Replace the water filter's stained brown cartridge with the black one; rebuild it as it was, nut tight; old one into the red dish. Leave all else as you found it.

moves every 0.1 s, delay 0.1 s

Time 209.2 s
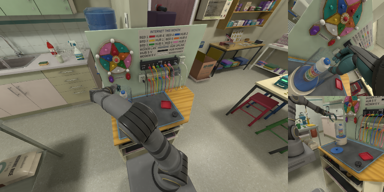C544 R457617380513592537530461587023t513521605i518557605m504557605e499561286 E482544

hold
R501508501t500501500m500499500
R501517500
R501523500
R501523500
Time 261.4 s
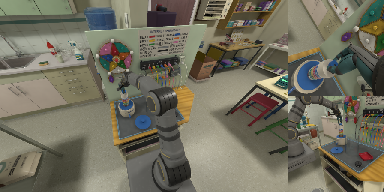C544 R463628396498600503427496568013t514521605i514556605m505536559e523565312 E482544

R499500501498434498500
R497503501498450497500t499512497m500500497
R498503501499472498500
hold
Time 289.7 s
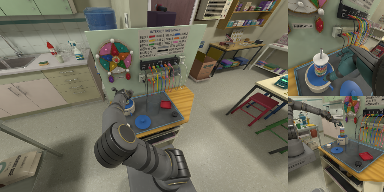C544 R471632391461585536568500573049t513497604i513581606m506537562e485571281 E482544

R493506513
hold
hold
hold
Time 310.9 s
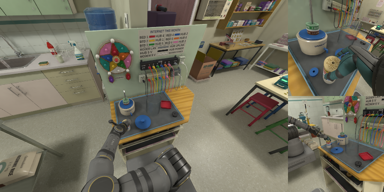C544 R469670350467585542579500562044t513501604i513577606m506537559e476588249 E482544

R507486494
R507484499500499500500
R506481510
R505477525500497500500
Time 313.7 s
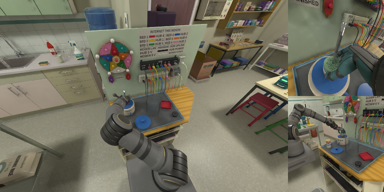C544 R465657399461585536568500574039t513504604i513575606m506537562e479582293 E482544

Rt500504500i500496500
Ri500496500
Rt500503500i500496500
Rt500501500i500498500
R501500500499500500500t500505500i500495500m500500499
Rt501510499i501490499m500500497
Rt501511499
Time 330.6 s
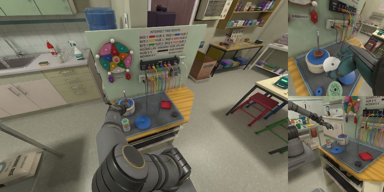C544 R468641361465585541577500564035t512507605i513571605m506538552e491565260 E482544

R504548470
R503543480
R502533490
R501522497
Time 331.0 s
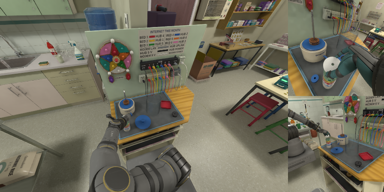C544 R469657350467585542578499562035t512507605i513571605m506538552e485574251 E482544

R501513500t502508499i500493500
R501507501t501504500i500496500
R500504501t500501500i500499500
R500502501t499499500i500501500
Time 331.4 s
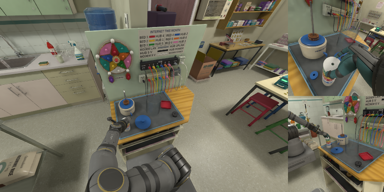C544 R469662350467585542578499562035t513507605i513571605m506538552e482577251 E482544

Rt499498500i500501500
R501500501i500502500
Rt500497500i500503500
Rt500495500i500506500m500499503
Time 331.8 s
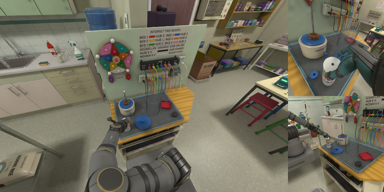C544 R469662350467585542578500562039t512505605i513573605m506538552e482578251 E482544

Rt500497500m500499505
Rt500498500
R502497499t500498500i500502500m500500505
R505491496t500498500m500500505
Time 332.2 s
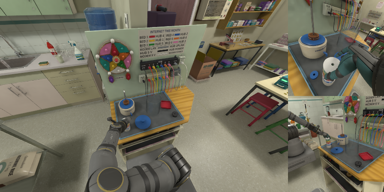C544 R469662350467585542578500562045t512501605i513579605m506537558e482577251 E482544

R507485499
R507483508m500500503
R506483524500498500500
R504483540500496501500
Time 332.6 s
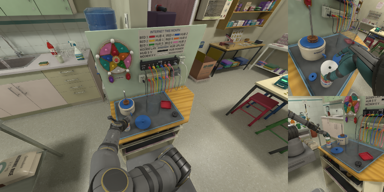C544 R470658350467585542578500562047t512499605i513580605m506537562e484575251 E482544

R504484551500495500500
R503485557500494500500
R502488560500493500500
R500491561500493501500
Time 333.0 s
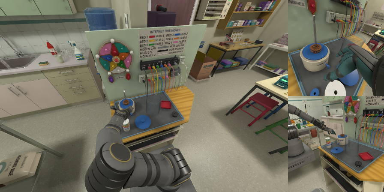C544 R472652367465585539574500567047t512499605i513580605m506537562e484571263 E482544

R498496561500493501500
R495503558500494501500
R493510550
R491515537500498500500
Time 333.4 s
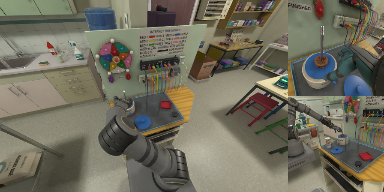C544 R471651388461585536569500573047t512499605i513580605m506537562e485571283 E482544

R492515522
R495510510
hold
hold
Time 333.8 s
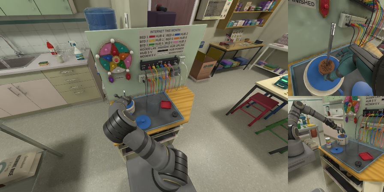C544 R469656396461585536568500573047t512499605i513580605m506537562e484576292 E482544

hold
R498506503
R495512506
R493516507
R493515507501499501500t500501500i500497500
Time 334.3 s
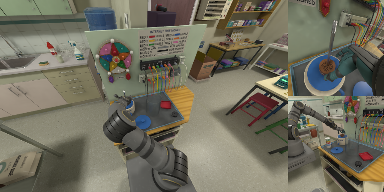C544 R467658397461585536568500574047t512499605i513580605m506537562e482579294 E482544

R494513506t500504500i500495500
R496511505i500495500
R498507503500500500500t500503500i500495500
Rt500503500i500495500
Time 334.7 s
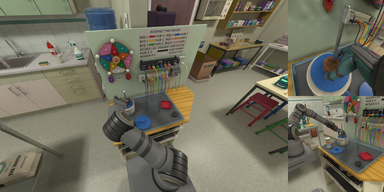C544 R465663399460584536567500574041t513503605i513575605m506537562e480583296 E482544

Rt500503500i500495500
Ri500495500
Rt500503500i500495500
Ri500501500
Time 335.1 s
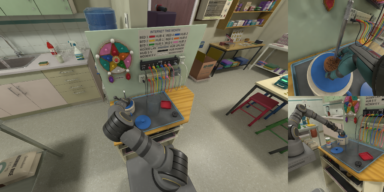C544 R465664399461585536567500574036t512505605i513570605m506537562e480583296 E482544

Rt500503500i500501500
Rt500501500i500496500
Rt501504500i501490500m500500498
Rt501509500i501487499m500500497
hold
Rt501511499i501488498m500500497
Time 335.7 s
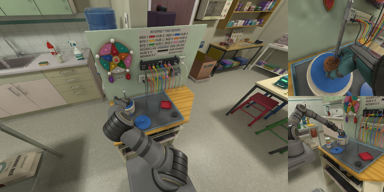C544 R465664399461585536567500574033t513507605i513568606m506537560e480583296 E482544

hold
R500498500t500510499m500500497
R500488500
R500476500
R500462500m500500498e516476496
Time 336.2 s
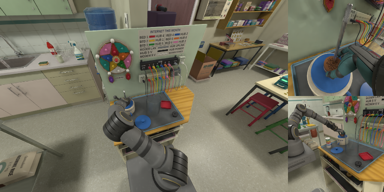C544 R465662399461585536567500574032t512508605i513568605m506537556e480583296 E482544

R501453500
R501447500
R501446500m500500498
R500446500
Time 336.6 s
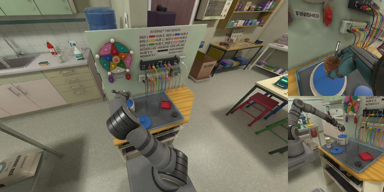C544 R465645399461585536567500574032t512508605i513568605m506537555e486574294 E482544

R500446500
R500447500
R502449500
R509456500
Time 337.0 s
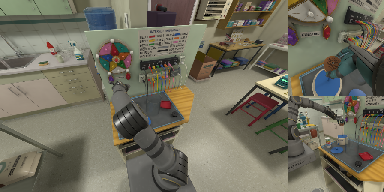C544 R465625399461585536567500574033t512508605i513568605m506537553e495565291 E482544

R519464500
R537476500500499500500
R553485501
R564494503500498500500
